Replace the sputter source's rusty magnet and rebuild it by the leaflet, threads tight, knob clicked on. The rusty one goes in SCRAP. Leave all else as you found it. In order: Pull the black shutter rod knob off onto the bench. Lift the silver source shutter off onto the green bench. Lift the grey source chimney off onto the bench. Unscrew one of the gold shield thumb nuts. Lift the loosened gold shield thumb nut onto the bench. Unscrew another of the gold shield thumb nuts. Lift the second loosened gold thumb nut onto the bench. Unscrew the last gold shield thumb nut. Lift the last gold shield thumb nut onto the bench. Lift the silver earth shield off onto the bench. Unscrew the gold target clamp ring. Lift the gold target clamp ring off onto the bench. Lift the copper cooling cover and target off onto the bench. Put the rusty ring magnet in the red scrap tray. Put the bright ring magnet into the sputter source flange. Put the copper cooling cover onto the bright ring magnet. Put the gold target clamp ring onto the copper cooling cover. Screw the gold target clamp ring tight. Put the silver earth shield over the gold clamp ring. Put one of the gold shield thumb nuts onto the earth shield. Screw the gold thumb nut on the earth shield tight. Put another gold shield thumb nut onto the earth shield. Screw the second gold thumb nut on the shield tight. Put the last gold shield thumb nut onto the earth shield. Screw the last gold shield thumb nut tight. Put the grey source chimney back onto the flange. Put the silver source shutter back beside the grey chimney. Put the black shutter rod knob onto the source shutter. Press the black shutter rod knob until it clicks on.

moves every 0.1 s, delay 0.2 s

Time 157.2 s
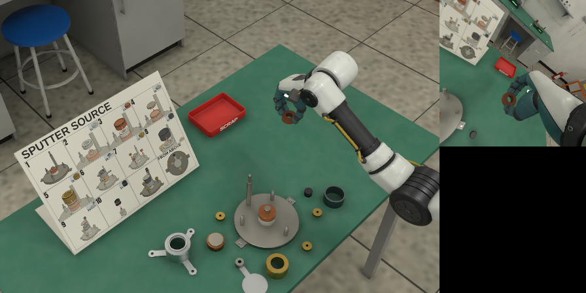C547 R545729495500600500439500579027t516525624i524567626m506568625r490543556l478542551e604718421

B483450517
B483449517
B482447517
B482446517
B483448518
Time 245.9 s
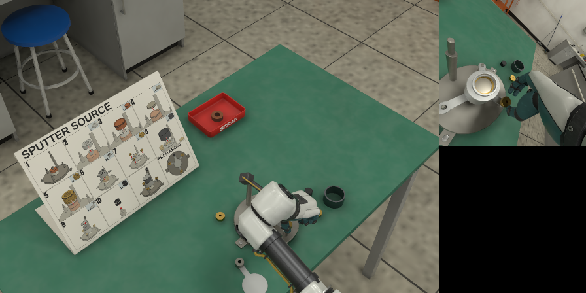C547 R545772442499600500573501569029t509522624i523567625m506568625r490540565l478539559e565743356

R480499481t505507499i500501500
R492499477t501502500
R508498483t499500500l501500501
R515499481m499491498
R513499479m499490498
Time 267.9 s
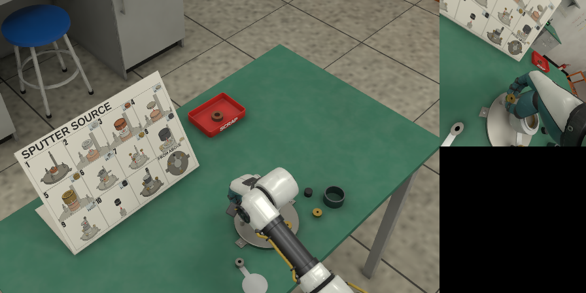C547 R515769449500600500448500585016t515531624i524562625m506563625r490542556l478542551e565740361

hold
R500499499
R500501499
R500502499
R500503498
R500503498
R500503498
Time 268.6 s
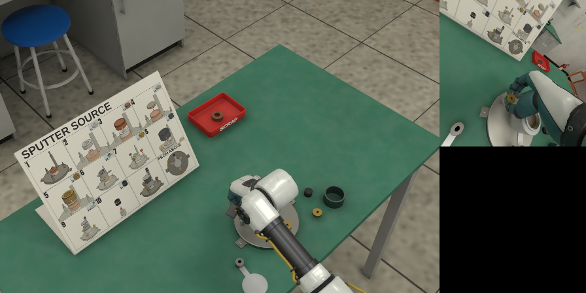C547 R515771449500600500448500585016t515531624i524562625m506563625r490542556l478542551e566740361

R500501499
hold
hold
R500498499500510501500
R500498499500519501500
R500499499500523500500
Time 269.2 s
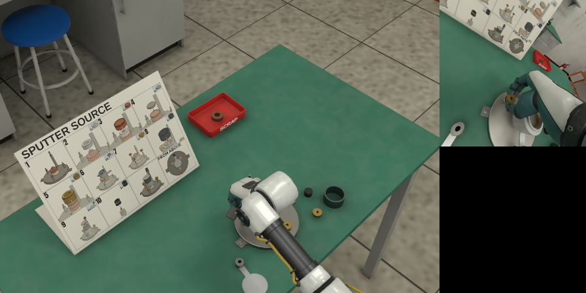C547 R515772449500600500448500585016t515531624i524561625m506563625r490542556l478542551e566740360

R500498499500522499500t501512497i499495499m500494498r500501500
R500497499500515499500t500504499i500498500m500498499
R500496499t500499500i500501500m500501500r500499500
R500497499t500497500i500503500m500503500r500499500
R500498498501499500500t501497500i500504500m500503500
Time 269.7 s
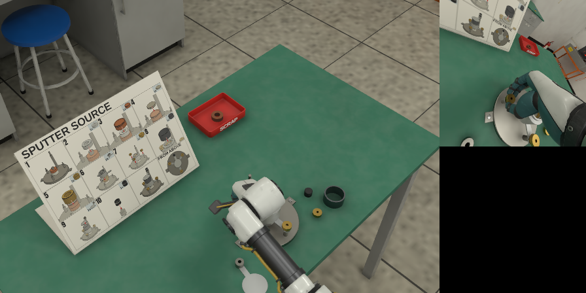C547 R515772449500600500479500598017t514530624i524562625m506563625r490543556l478542551e559741357

R497498496507497498500
R494498495512494496500m500502500r500500501l500499501
R492498494515492494500t500499500i499502500r500498503
R493497494516491494500r500499506l501498505
R494499494516491494500t500499500l501499503
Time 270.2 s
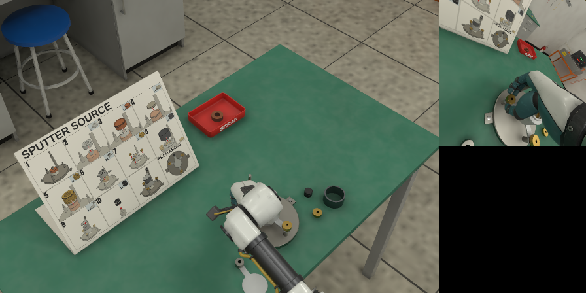C547 R514772449502600508476492597025t515527624i525566625m506567625r490542556l478542551e558744354

R494499493515492495500i500501500r500500503l501499505
R495502486510495497500r500500502l500499504
R498504481r500500502l500499504
R509502493r500500502l500500502
R519501507r500500502
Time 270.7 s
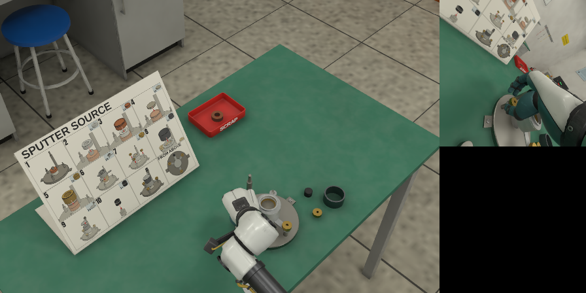C547 R511772446509594534462472588027t515526624i524568625m506568625r491540563l479539557e559749343

R525500509
R523501504m499495499
R509497512
R495492523i498492499m499498500
R486490514i499493499m500500501
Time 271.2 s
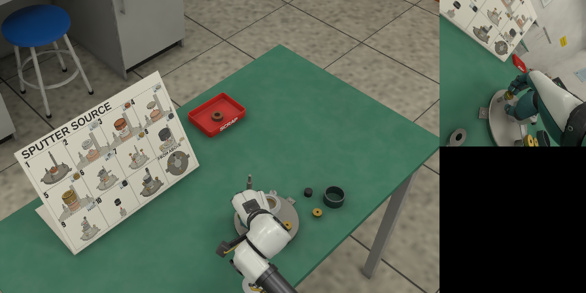C547 R518772447508593535461470587031t515526624i525575626m506569625r491540565l479539559e567749343

R484494497i500499500m500501500
R477497490
R472497491t506504500
R484503482t508507500
R505510474t504506499
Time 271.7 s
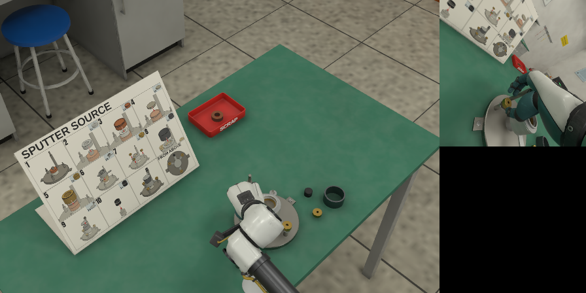C547 R513770451509594534461472588033t509519624i524567625m506568625r491540565l479539559e560747347

R520509485t500501500
R525501504
R526498509
R523498504m498493498
R509494512m499492499
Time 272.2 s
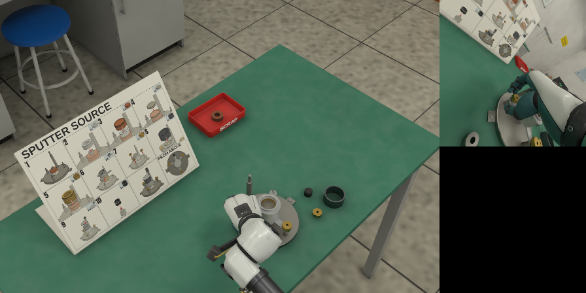C547 R513773445508593535461471587030t516526624i524568625m508575627r491540565l479539559e563750342

R494488523i498491499
R485488514i498493499m501500500
R483495496i500499500
R477498490i500501500m500502500
R473498492
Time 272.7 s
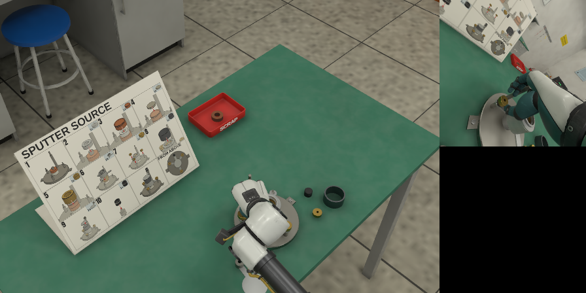C547 R516770453509594534461472588029t514523625i523567625m506566625r491540565l479539559e563747348

R484503483t507507499
R504509474
R520508485t500501500
R525501505
R526499509t499499500
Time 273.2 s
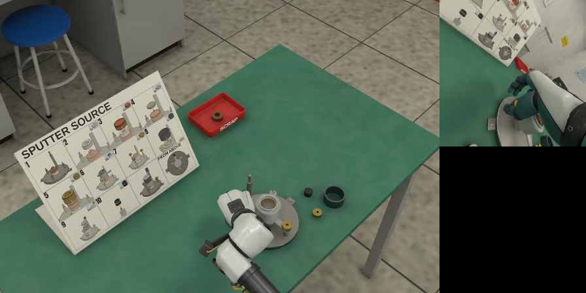C547 R509773445509594534461472588027t516526624i524568625m506568625r491540565l479539559e558749341

R523499504m499493499
R508494512
R494489523i498491499m500497499
R485489514i499493499m500500499
R483494496i500499500m500501500
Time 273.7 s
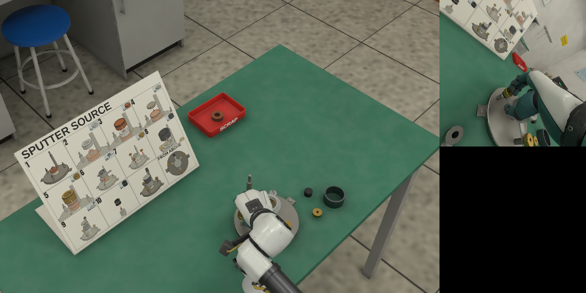C547 R519773448508594534461471588030t515525624i524573626m506568625r491540565l479539559e567749345

R477497490
R473498492t505505500
R485503483t506508500i500501500
R505509474
R520508485t500501500
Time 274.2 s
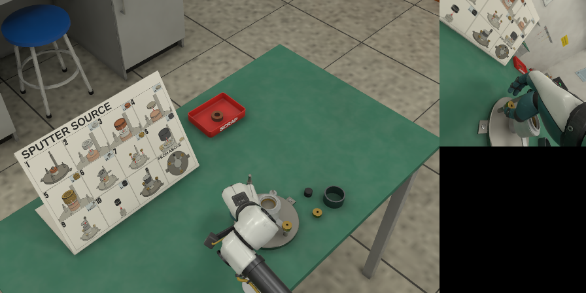C547 R509770450508594534461471588031t514521625i523568625m506568625r491540565l479539559e557747346

R525501504t499499500
R525499508
R523499504m499493498
R508495512m499493498
R494489523i498491499
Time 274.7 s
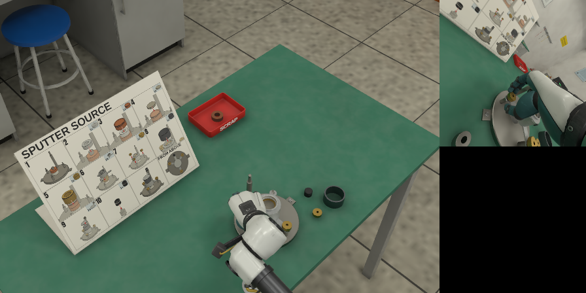C547 R516773446508593535461471587031t515526624i524571626m507573626r491540565l479539559e565749343

R485488514i499493499m500500501
R483494497i500499500
R477497490
R472498491t506504500m500501500
R484503482t508508500
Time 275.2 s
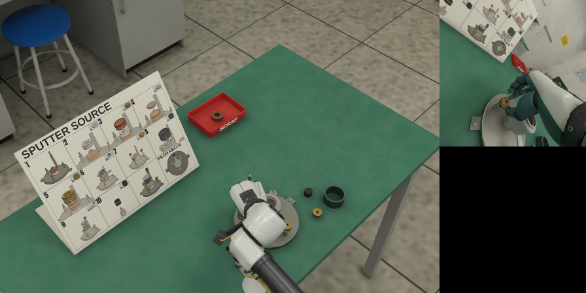C547 R515771452509594534461472588030t510522625i523567625m506568626r491540565l479539559e562747347

R505510474t504506499
R520508486t500501500
R525501505
R526498509
R524498503t499499500m498493498
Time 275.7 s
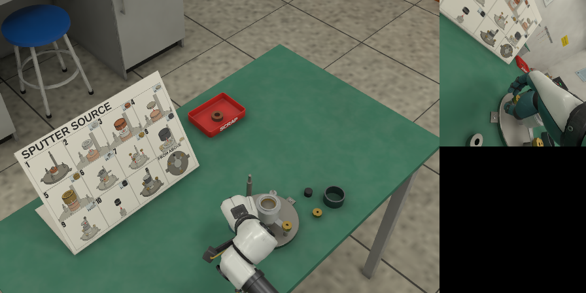C547 R510774444509594534461472588026t517527624i523568626m506569626r491540565l479539559e560750341

R512496504m499493498
R501493510i498491499
R496493508i498490498m501500500
Ri499494498
Ri500500499
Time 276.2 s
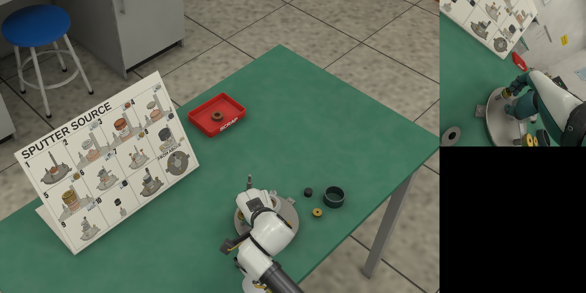C547 R519773449508594534461471588028t515525625i524571626m506567625r491540565l479539559e567749345

Ri501501500m500501500
Ri501501501
Ri500501501
R498496504
R494494511
R491493509
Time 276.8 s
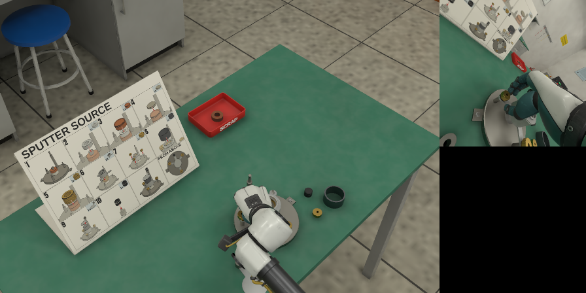C547 R519772450508594534462471588028t515525625i524568626m507568625r491540565l479539559e566748346

R488496496
R482497490t501504499
R473497492t504505499
R477500488t507507499
R494507476t506510499
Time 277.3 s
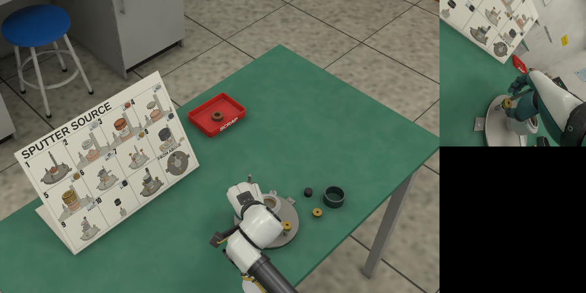C547 R513771451509594534461472588034t510519625i523568626m507568625r491540565l479539559e561747347

R514511478t501503500
R524505496t499499500
R525498508
R526499505500500499500m498495499
R515496506m498492498
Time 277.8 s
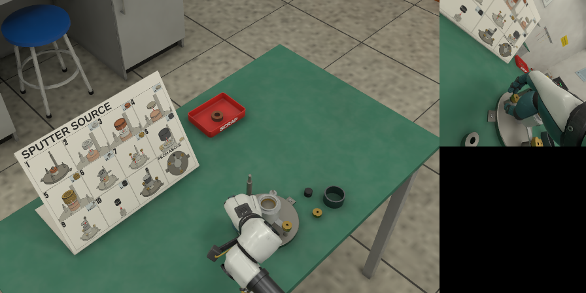C547 R514773445508594535461471587030t516526624i523568626m508575627r491540565l479539559e561750341

R501490519m499494498
R489487521i498491498m500499499
R484492504i500497499m500501500
R480497492i501500500
R472498492t503503500i500501500m500501501
